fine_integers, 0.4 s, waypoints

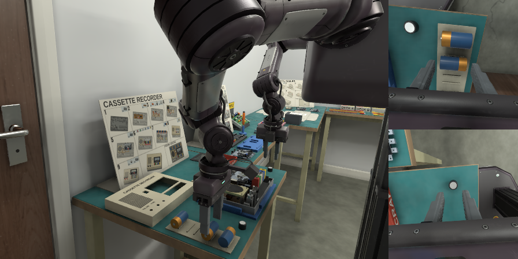R 250 -236 851, -1 -18 -98, -100 1 0, 30. L 280 251 824, 0 0 -100, 0 100 0, 61. Base. Camera 63 758 1183, 46 -86 -24, -88 -48 3
25030,-23631,85115,21203,-21337,1825,3029,28018,25125,82375,-9,-31369,-3,6095,0,0,0

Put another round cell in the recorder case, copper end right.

24978,-23639,85126,21211,-21349,1816,3029,28008,25092,81588,-9,-31403,30,6095,4,1,0
